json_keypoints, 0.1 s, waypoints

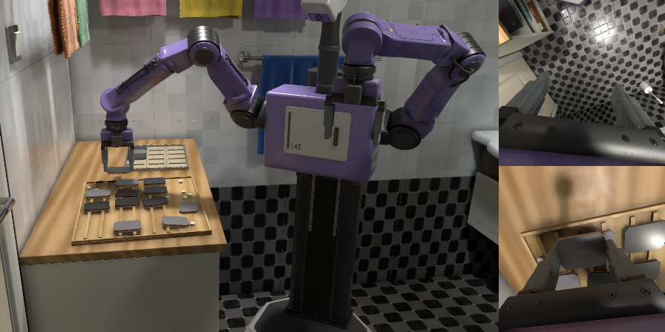R 310 -589 70, 1 0 -100, -57 82 -1, 69. L 486 172 317, 0 0 -100, 0 100 0, 94. Base. Camera 1521 363 597, -87 -36 -33, -39 92 3
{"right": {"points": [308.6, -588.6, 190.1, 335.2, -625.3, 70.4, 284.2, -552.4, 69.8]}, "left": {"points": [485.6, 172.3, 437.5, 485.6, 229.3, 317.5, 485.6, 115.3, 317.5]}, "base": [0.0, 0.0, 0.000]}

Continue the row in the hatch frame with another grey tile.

{"right": {"points": [260.7, -608.0, 190.0, 285.4, -640.7, 70.1, 237.6, -575.3, 69.8]}, "left": {"points": [485.4, 172.3, 437.6, 485.5, 229.3, 317.6, 485.5, 115.3, 317.6]}, "base": [0.0, 0.0, -0.001]}
